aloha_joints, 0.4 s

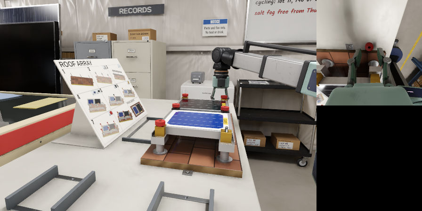R joints -50 99 126 126 0 -99 -143, 500 539 932, -1 0 -100, 23 -97 0, 44. Torso joints 557. Base. Camera -542 378 1157, 89 41 -22, 42 -91 0
[-0.874, 1.729, 0.126, 0.126, 0.003, -1.734, -2.498, 0.45, 0.557, 0.000, 0.000, 0.000]

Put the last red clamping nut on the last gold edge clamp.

[-0.874, 1.682, 0.124, 0.124, 0.003, -1.686, -2.498, 0.45, 0.557, 0.000, 0.000, 0.000]
